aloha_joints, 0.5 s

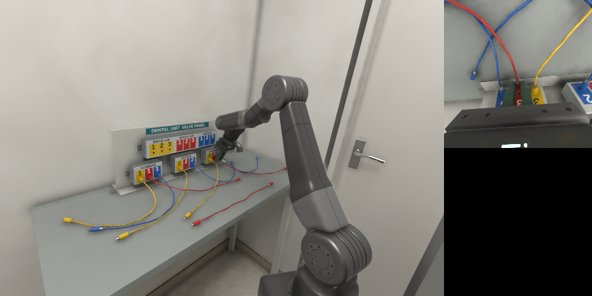R joints -17 42 65 9 48 -20, 712 157 909, 36 23 -91, -53 85 0, 11. Torso joints 345. Base. Camera -253 387 1298, 92 -23 -31, -22 -97 8
[-0.294, 0.735, 1.141, 0.153, 0.846, -0.347, 0.10, 0.345, 0.000, 0.000, 0.000]

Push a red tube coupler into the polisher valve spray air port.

[-0.302, 0.769, 1.081, 0.147, 0.866, -0.332, 0.00, 0.345, 0.000, 0.000, 0.000]
